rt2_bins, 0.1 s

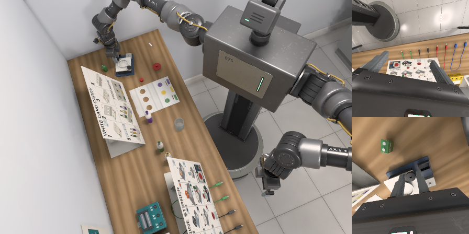R 160 -750 70, 0 0 -100, -85 -52 0, 30. L 400 260 327, 0 0 -100, 83 55 0, 110. Base. Camera 719 159 1338, -31 -28 -91, -57 82 -6

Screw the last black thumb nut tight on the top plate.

0 128 128 128 128 128 128 226 128 128 128 128 128 128 0 128 128 128
